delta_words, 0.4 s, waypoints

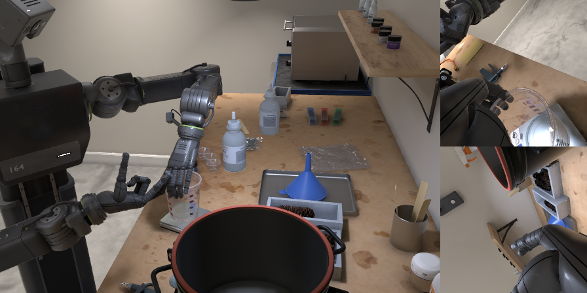R -160 411 744, 48 -78 40, 81 57 15, 79, tips 12 -7 104, 20 86 106, 6 85 105, -9 34 55, -18 32 50. L -114 553 917, 4 99 9, 41 -10 91, 81, tips 12 13 102, 18 -88 104, 4 -85 106, -10 -84 102, -23 -82 89. Camera 1575, -1 44 90, 100 3 0

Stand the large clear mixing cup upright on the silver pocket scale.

R open 1t500500500i500500500m500500500r500500500l501500500 L down 6 near 1 tipaway 0 close 9t500480504i499513503m500510501r500500500l500499499
